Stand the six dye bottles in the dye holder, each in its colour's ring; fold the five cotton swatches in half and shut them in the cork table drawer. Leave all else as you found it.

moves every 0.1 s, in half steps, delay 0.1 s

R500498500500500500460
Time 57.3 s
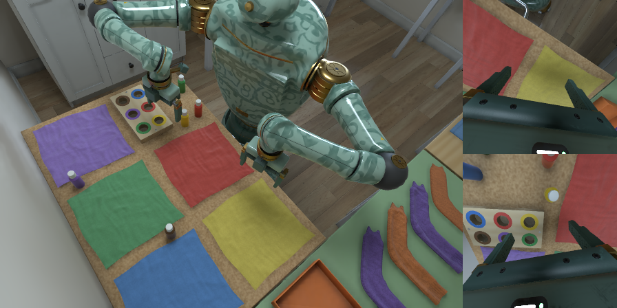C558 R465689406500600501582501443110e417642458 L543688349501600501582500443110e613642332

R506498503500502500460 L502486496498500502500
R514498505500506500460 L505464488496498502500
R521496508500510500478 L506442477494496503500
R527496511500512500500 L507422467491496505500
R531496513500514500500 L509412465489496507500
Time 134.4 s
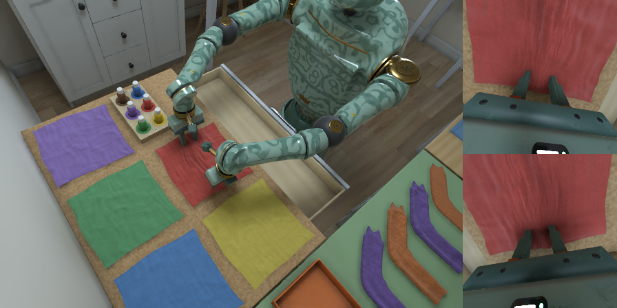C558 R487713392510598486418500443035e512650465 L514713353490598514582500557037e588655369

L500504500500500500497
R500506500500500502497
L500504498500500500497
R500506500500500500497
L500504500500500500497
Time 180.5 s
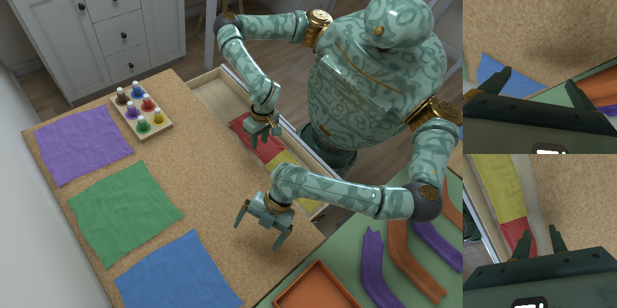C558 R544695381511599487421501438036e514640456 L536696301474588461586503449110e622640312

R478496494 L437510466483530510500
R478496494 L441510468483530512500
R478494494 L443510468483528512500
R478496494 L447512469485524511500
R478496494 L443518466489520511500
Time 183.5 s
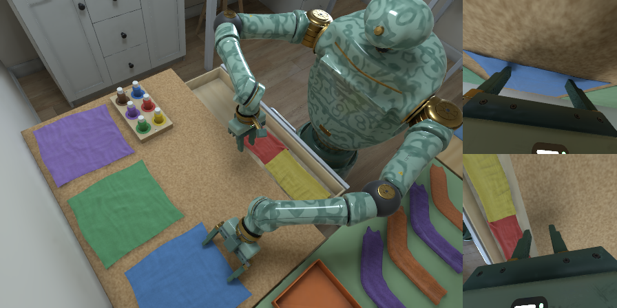C558 R535693378511598487421501438036e514639456 L516712290450577460562500421110e613655320

L546506539507498493500e535496473
L546506541509498491500
L546506541509500491500
L546506539509500491500
L548506539509500491500
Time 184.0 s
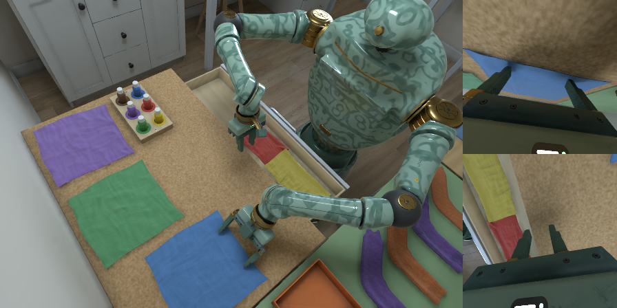C558 R535693378511598487421501438036e514639456 L527712300455582464562500421110e622652312

L546506541507500491500
L546506541507498491500
L546506539509498493500
L546504539509500491500
L546506539507500491500
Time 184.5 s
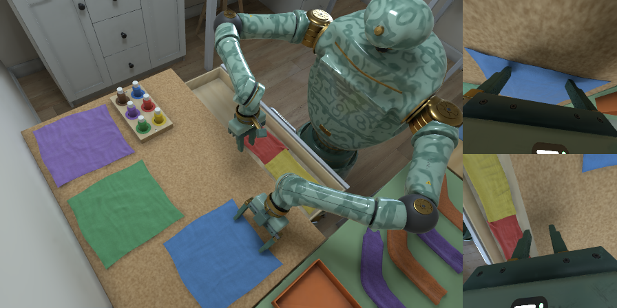C558 R535694378511599487421501438036e514639456 L539712311460586469562500422110e628649308

L546506539507500493500
L546504539509500491500
L546504539509498491500
L546504539507498493500
L546504541507500493500
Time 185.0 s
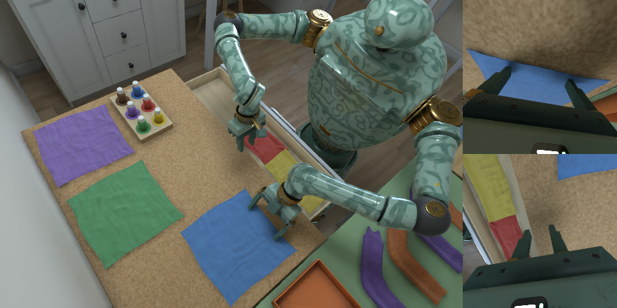C558 R535694378511599487421501438036e514639456 L550713320466590473562500422110e633647306

L546504539507500491500
L543504534507498491500
L537504532507498493500
L530504525507500495500
L522504518
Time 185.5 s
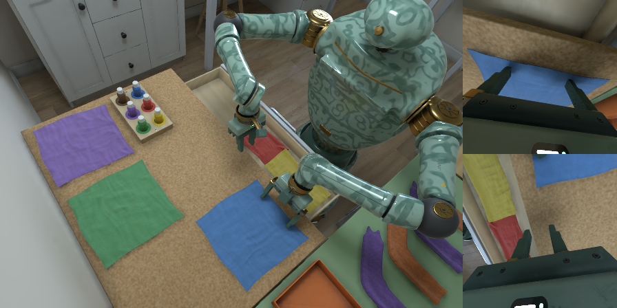C558 R535693378511599487421501438036e514639456 L560713329472593477562500422110e636645305

L513504509
L508504505
hold
L504504502502498498500
hold
R500498500 L504500502502500498495
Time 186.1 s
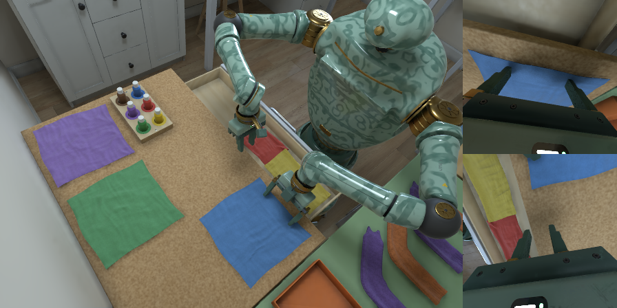C558 R535693378511599487421501438036e514639456 L562713331473594478562500421110e636645304

R494498495 L502482500
R489498491 L499462494502498500495
R481500486 L498456484504490500500
R478500482 L498464476506484499495
R476500480 L500480476508476497500e504500498
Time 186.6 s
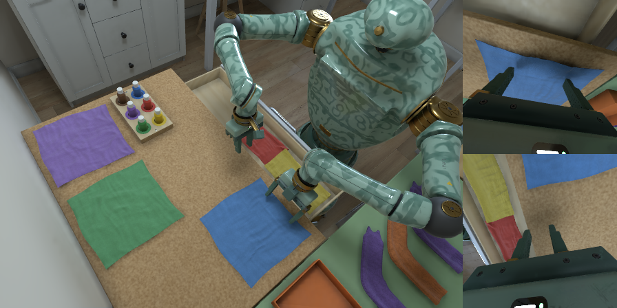C558 R532693376511599487421501438036e514639454 L562707329474594479564501423100e637641304

R476498482498500502500 L502492480508470497495
R476498480 L504496480510468497500
R476500480 L504494476510470497495
R478500478 L503494472510470497500
R482502474 L503494472510468497495
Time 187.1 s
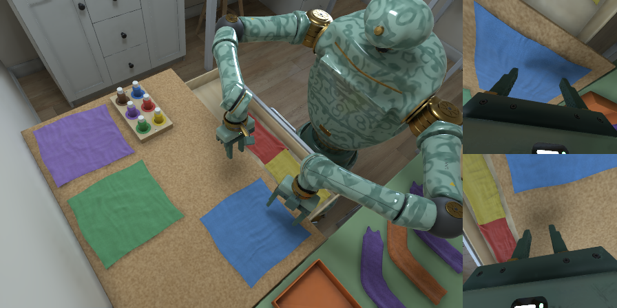C558 R525693370511598486421500438036e515639450 L562703323482597482582505443085e638642304

R489504473500500500500 L503494472510468497500
R497504472 L503494472510468497495
R501506470 L503494474510468497500
R505508470 L503494474510470497495
R509508471 L503494474510470497500
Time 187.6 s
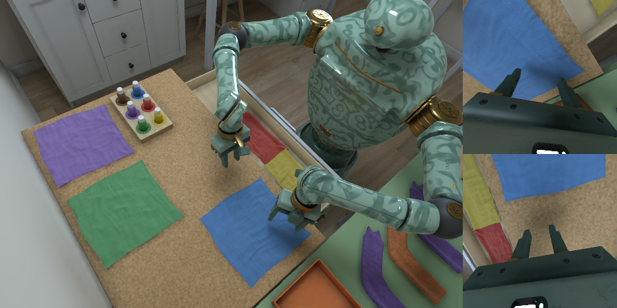C558 R522695363511598487421500438036e518639442 L563702315490599488596507472075e639642303

R509508471 L503494474510468497495
R509508471 L503494474510468497500
R509506471 L503494474510468497495
R509506469 L503494474510468497500
R509508469 L502494476510470497495
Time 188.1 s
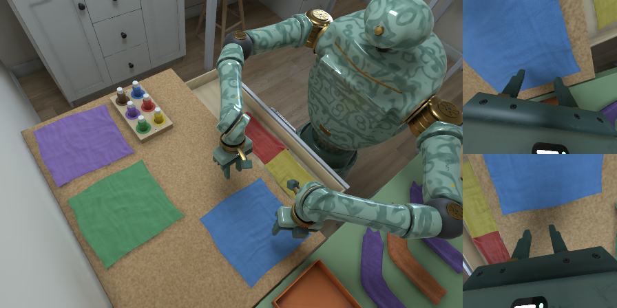C558 R524697354511598486421500438036e522641433 L563701308495600496600505502060e638642304

R509508471 L502496480510470497500
R509508473 L502496484510468497495
R509508471 L498496484510468499500
R509508471 L494500483510468501495
R509506471 L489504485510468503500
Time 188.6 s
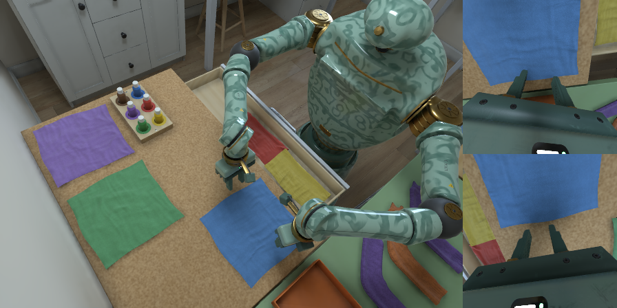C558 R526700346511598486421500438036e528643425 L563700302498600505595501532050e637643304

R509506471 L485508487510470505495
R509506473 L487508491509472507500
R508506477500498500500 L489506493507476507496
R506504482 L492504495506480505500
R503502488 L494500497504486502500
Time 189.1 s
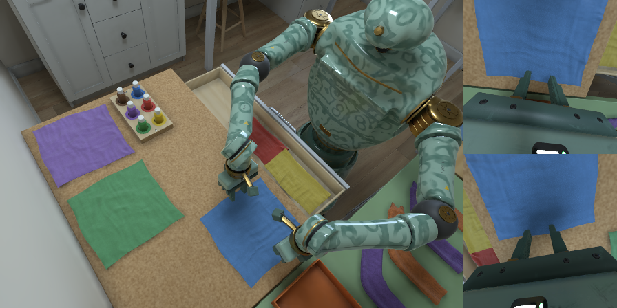C558 R528702338511598487422500438036e536644416 L560702298491599513582500557036e636647304

L498500500
hold
hold
R502498500
R502502500 L500502500
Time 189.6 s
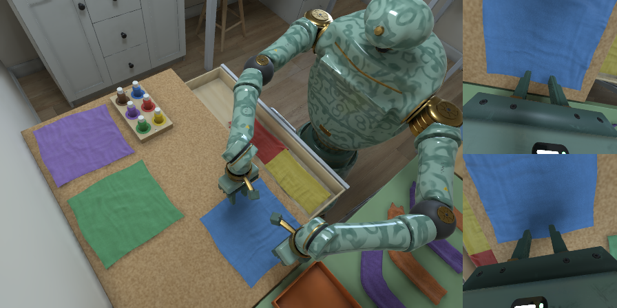C558 R529702336511598487422500437036e538645414 L559702298489598514578500562036e636648304

R500516502 L500516502
R498532502 L498532504
R498538502 L496538504
R500534502 L498536504
R500528502 L500528502
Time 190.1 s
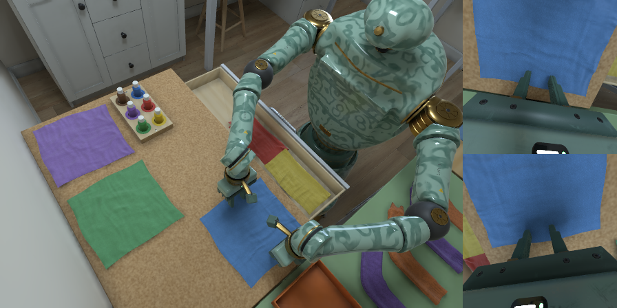C558 R528709336511598487422501437036e538648414 L558709298489598514578500562036e635651305

R500520502 L500520502
R502512502 L500512502
R502506500 L500506502
R502508500 L500504500
hold
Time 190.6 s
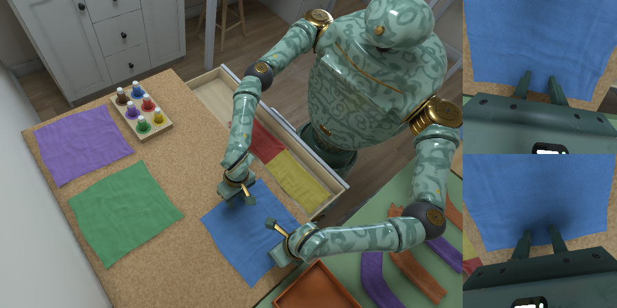C558 R528713336511598486422500438036e539651414 L558713299489598513578500562036e635654305

hold
R502508500500502500495 L500504500500500500495
hold
R500508500500500500495 L500504500500500500495
hold
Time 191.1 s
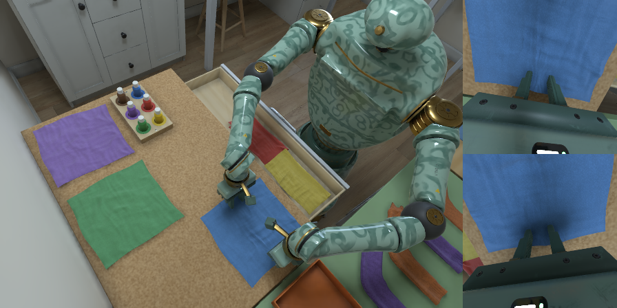C558 R528713336511598486421500438027e539651414 L558713299489598514578500562026e635654306

R500508500500500500495 L500504500500500500495
hold
R500508500500500500495 L500504500500500500495
hold
R498508500500500500495 L500504500500500500495
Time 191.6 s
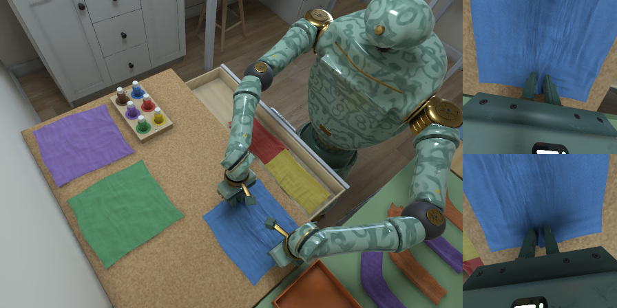C558 R529713336511598486421500438018e538651414 L558713299489598513578500562017e635654305

hold
R500508500500500500496 L500504500500500500497
hold
R500508500500500500497 L502504500500500500497
hold
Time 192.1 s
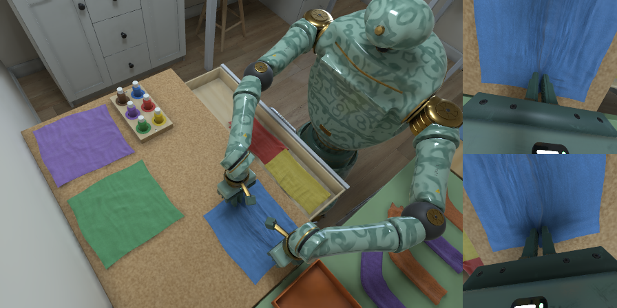C558 R529713336511598486421500438005e538651414 L558713299489598513578500562003e635654305

R498508500500500500497 L500504500500500498497
hold
hold
L502504500500500500505
hold
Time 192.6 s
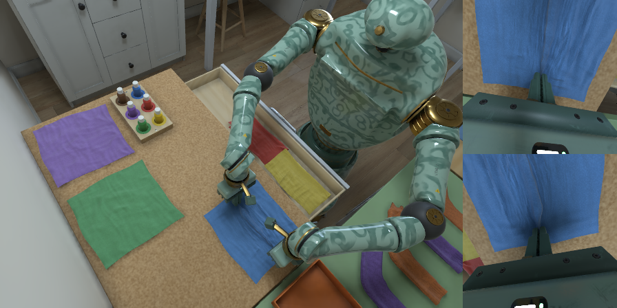C558 R529713336511598486421500438002e538651414 L558713299489599513578500562002e635654306

R498508500500500502505
hold
hold
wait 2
R498492500 L500488500
R498474500 L500470500
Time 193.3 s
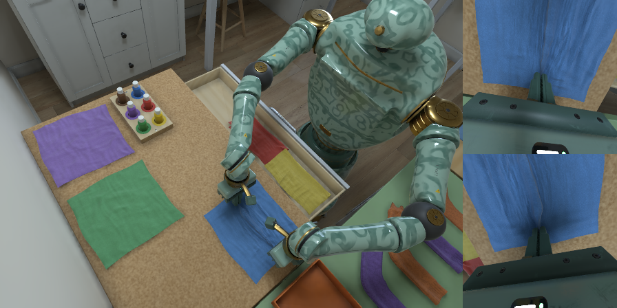C558 R529713336511598486422500438002e538651414 L558713299489599513578500562002e635654305

R500450500 L502448502
R504434504 L504434504
R505432507 L505432507
R507434511 L507434509
R511434515 L511434515e510474497
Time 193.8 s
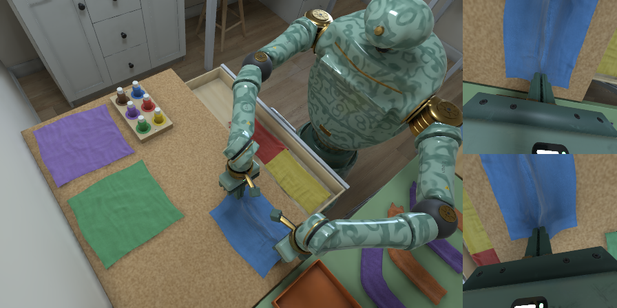C558 R529698337510598486421499438002e536643415 L559698299489599513578500563002e636647304

R514436521 L516436524
R517440528e477472528 L517440528
R521444532 L521446530
R525452537 L525454537
R532462545 L530462545
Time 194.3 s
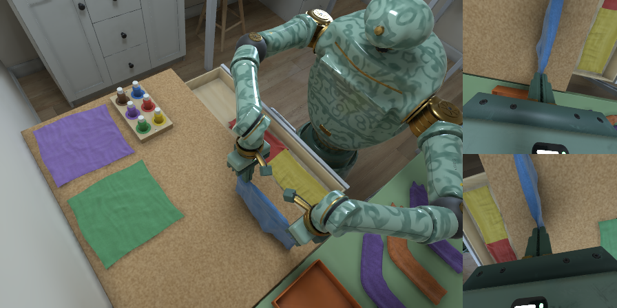C558 R533682344510598486421499438002e531633423 L563682306489599513578500563002e640639303

R535476552 L535476552500502500500
R537492556 L539490556
R539500556 L539500556
R539502556 L539502556
R541502558 L541502556
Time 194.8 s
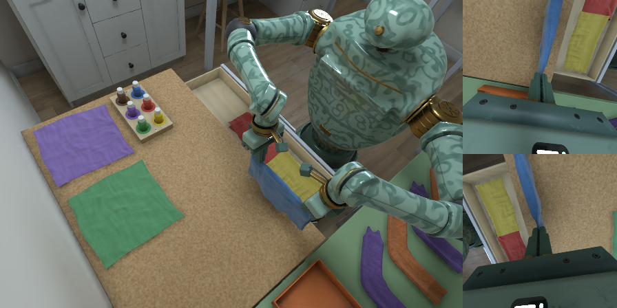C558 R543678358510598486421499438002e523630435 L573678321489599513578501562002e648638301

R541504558 L541504558
R539512554 L539512556
R535524550 L535524550
R525542535 L525542535
R516558522 L516558522
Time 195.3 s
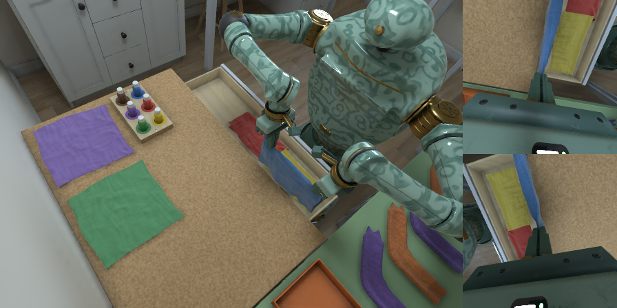C558 R553682373510598486421499438002e518632445 L583682335489599513578501562002e654641300

R509566511 L509564511
R506566505 L504564504
R504566502 L504564502
R506568505 L506566505
R511562509 L511562509
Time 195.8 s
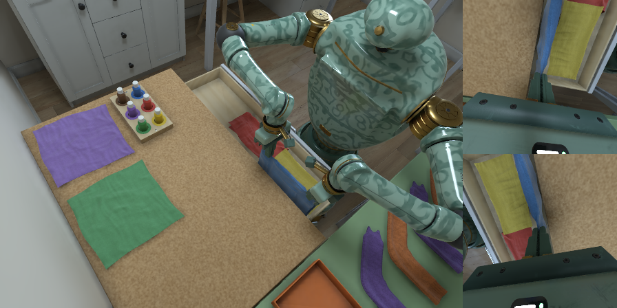C558 R555700375510599487421500438002e516642446 L585700337490599513579500562002e656650300

R520558518 L521558516
R534544527 L534544527
R543532534 L545532535
R548528539500500498500 L548528539502500498500
R550530539502500496500 L548528539
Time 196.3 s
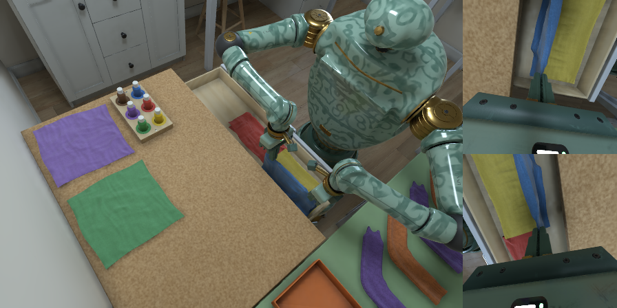C558 R564714382511598486421500438002e516653448 L594714345490599514579500562002e662658300

R547534537505500494500 L547534537504500496500
R545540535505500494500 L545540535505500494500
R541544532505500494500e506542503 L541544532505500492500
R539546532505500492500 L537544532505500492500
R535544528505500494500 L533542529505500494500
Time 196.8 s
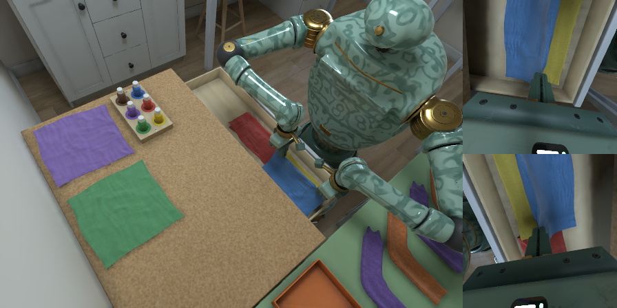C558 R575724391515598490421506438002e517660448 L605724353494598517578494562002e666663301

R530538525504500496500 L530538523504500496500
R522528518502500496500 L525530516
R517520514 L517520514502500498500
R509510509502500498500 L509510509
R502502502 L502502502
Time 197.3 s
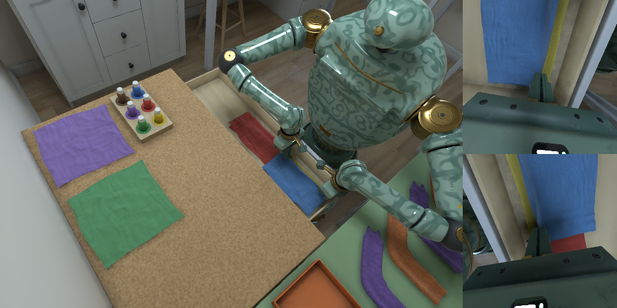C558 R582732396519598492422510439002e519668449 L611732358497598520578490561002e669668303

hold
hold
hold
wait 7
R502500500500500500522 L502500500500500500522
hold
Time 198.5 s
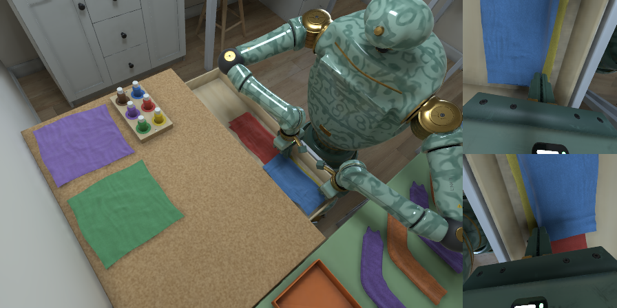C558 R582733396519598493422511439023e519668448 L611732358497598520578490561007e669668303

hold
hold
hold
L500498500
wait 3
R498478502 L500478500
R496454500 L498454498
R490434495498500502500 L493434491498500502500
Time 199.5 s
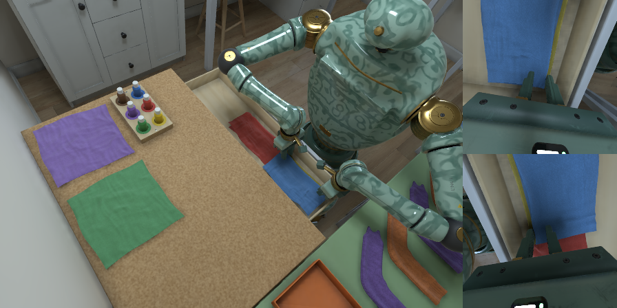C558 R582731396519598493422511439024e519667448 L611730358497598520578490561024e669668303

R481420490496500504500 L487424485496500504500
R471416485495500506500 L480418476495500506500
R468420483495498508500 L476420474495500506500
R470428483495500508500 L476430474495500506500
R471438483495500508500 L476438476495500506500
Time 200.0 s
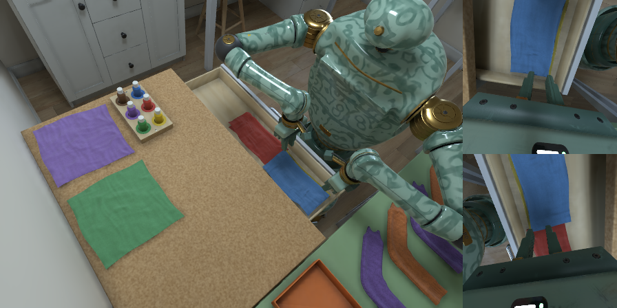C558 R575708392514598489422504438024e516651449 L606708352492598517578496562024e668656300

R477452488 L482450480495500506500
R485466492498500504500 L489466487496500504500
R492480495 L495482493
hold
hold
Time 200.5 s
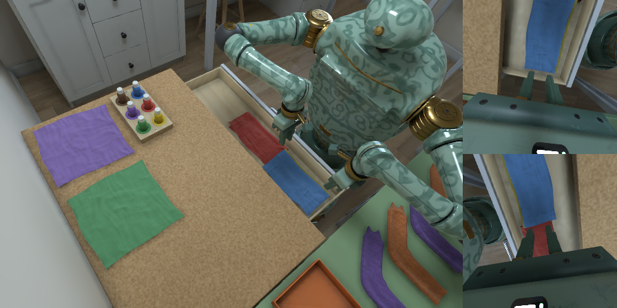C558 R570699390511599486421500438024e515645450 L603698349489598514578500562024e667652299

hold
B500497500
B500490500
B500480500
B500469500
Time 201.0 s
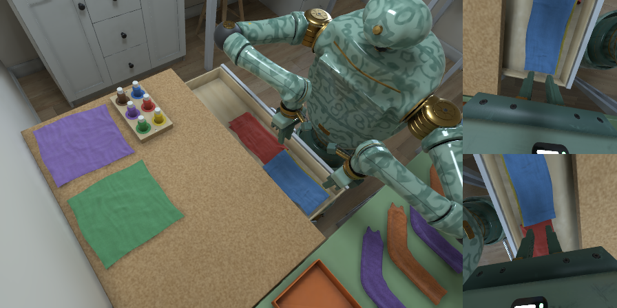C558 R568699393510599487422500438024e512645453 L600699352489598514578500562024e665652303

L498498504 B500459500
B500451501
B500445501
B501439501
B501437500
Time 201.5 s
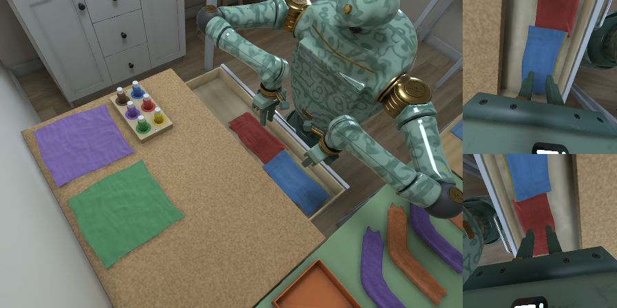C558 R553699412510599486422500438024e499645469 L585698371489598514578500562024e652652319

B500435500
B500437500
B500438501
B500443501
B500450500
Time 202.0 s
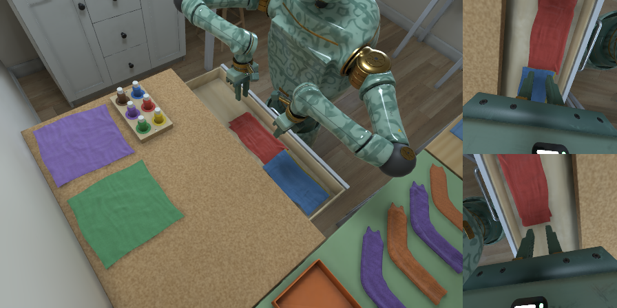C558 R531699439511598486422500438024e477645496 L563698398489599513578500562024e630652347

B500457500
B500465500
B500476500
B500487500
hold
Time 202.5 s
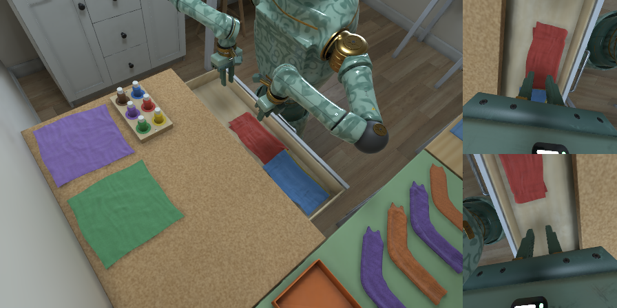C558 R519699455511598486422500438024e464645513 L551698414489599513578500562024e617652364

hold
hold
hold
hold
R496498498500500500512 L489496489496508500540
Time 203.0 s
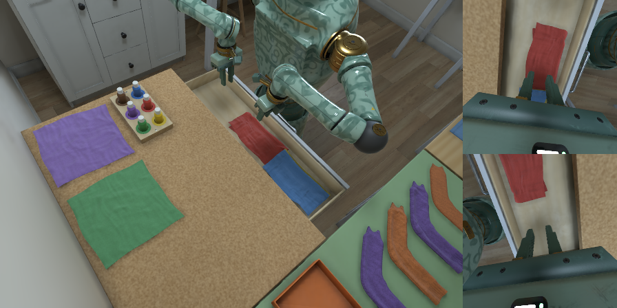C558 R519699455511599486422500438024e463645514 L551698414489599513578500562024e616652364

R492496495 L474494473492516497540
R486496495 L461492462488524497540
R484494494 L454488453484530496540
R485494492 L451488451484532496532
R483494492 L449488449484532496500
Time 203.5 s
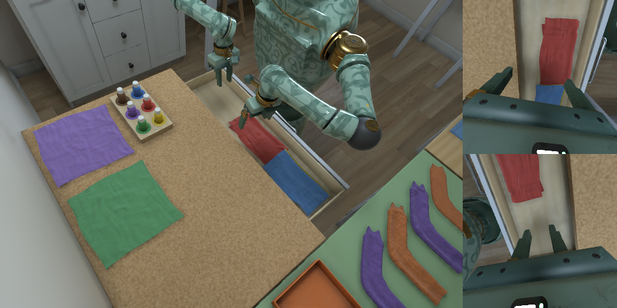C558 R516698453511599486422500438036e463644515 L542696404494600506589503545110e609648364

R483494492 L449488447482532496500
R483494492 L449486449482532496500
R483494492 L449486449482532496500
R483494492 L449488449482532496500
R483492490 L449488449484532496500
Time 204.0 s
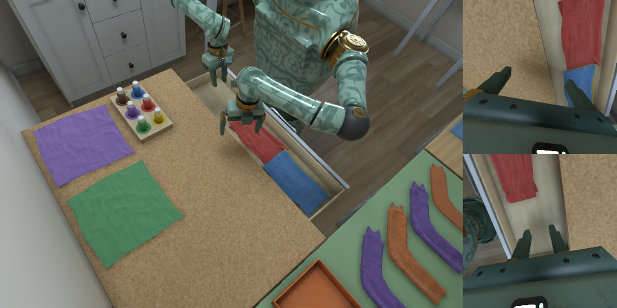C558 R511696451511599487422500438036e463643516 L528693390498600492599503515110e597640366

R483492490 L447488449484532496500
R483494492 L446492453482532498500
R483496492 L444498454482532500500
R485494492 L440502454482532504500
R485494492 L438506456481530508500
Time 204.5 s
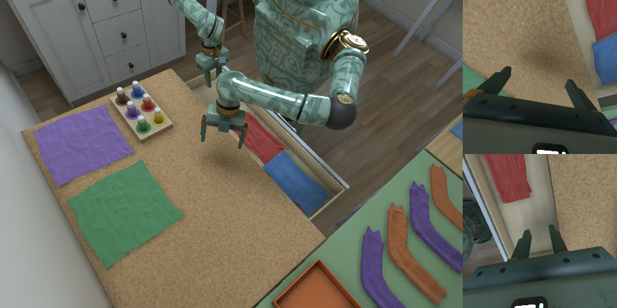C558 R505695448511598487422500438036e463642517 L513692376496597477599501484110e586634370

R483494492 L436508458481530510500
R483494492 L436512460481530512500
R483494492 L434512459481530512500
R483494492 L436512460481530510500
R485494492 L435512462483530510500
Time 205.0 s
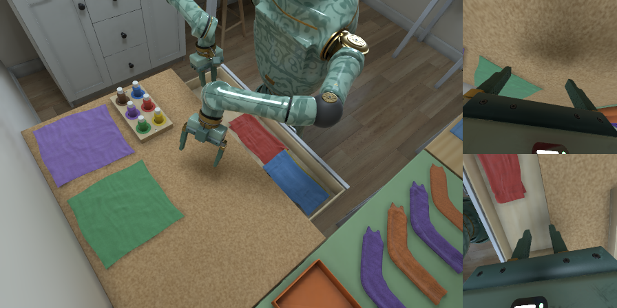C558 R500693445511598487422500438036e463640517 L493695362478590463589503454110e577637373

R485492492 L433512461483530512500
R485494490 L437510464481530512500
R483494490 L439510466481530512500
R483494492 L443510468483528512500
R483494492 L447512469487526511500
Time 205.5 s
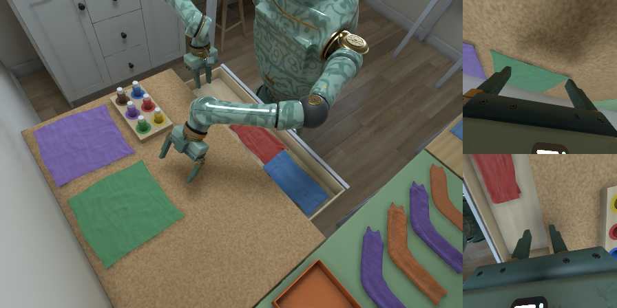C558 R496692443511598487422500438036e463639517 L478698353461582458574501432110e572643376

R486494495 L445518465491520509500
R488494495 L443522462493512509500
R490496495 L451520469495508508500
R492498497 L466516477495508508500
L483508488
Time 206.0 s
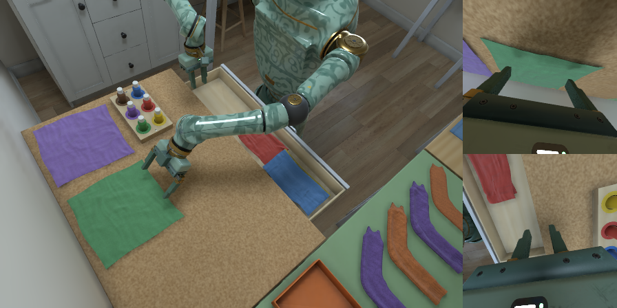C558 R492691441511598487422500438036e463638517 L463703343449575458562499422110e561652385

R500498500
L500500502
hold
hold
hold
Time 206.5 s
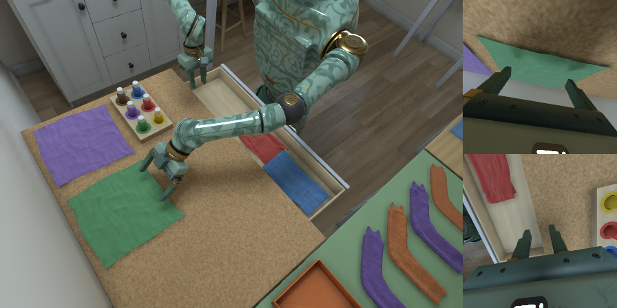C558 R492691441511598486422500438036e463638517 L462703342448574458562500422110e560652385

L502516498
L502534496
L502538496
L502532498
L502520500
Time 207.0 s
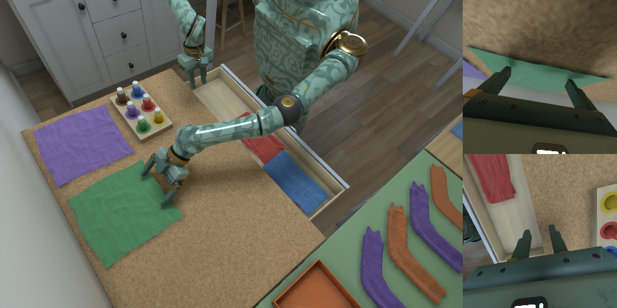C558 R492691441511598487422500438036e463638517 L463710341448574458562500422110e560656387

L502512502
L509504509502500498500
L520504518504500496500
L532504527505500494500e538498465
L541504534507500495500e544496462
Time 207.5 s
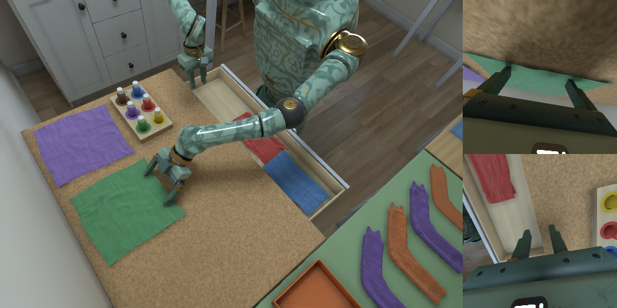C558 R492691441511598486422500438036e463638517 L465712344448575459562499421110e561656385

L543504536507500493500
L545506536507500493500
L545504536507498493500
L544504538507498493500
L542504538507500493500
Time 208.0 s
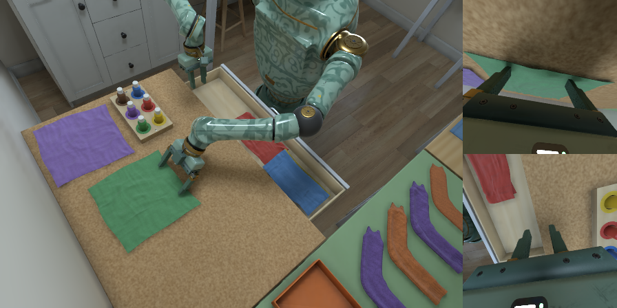C558 R492691441511598486422500438036e463639517 L476712353453579462562499422110e572654376

L542504538507500491500
L542504538509500491500
L543504536507500493500
L545504536507500493500
L542504538507500493500
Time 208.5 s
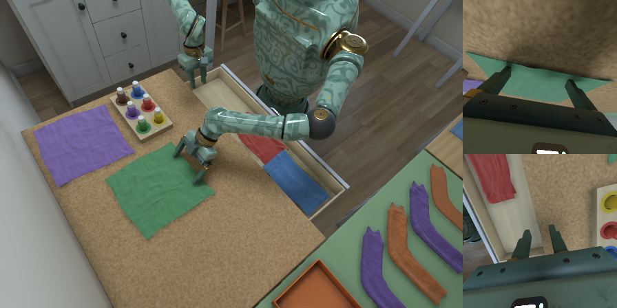C558 R492691441511598486422500438036e463638517 L487712363457584466562499421110e580650372

L543504536507498493500
L544504538507498491500
L544504538507500491500
L542504538507500493500
L543504536507500493500
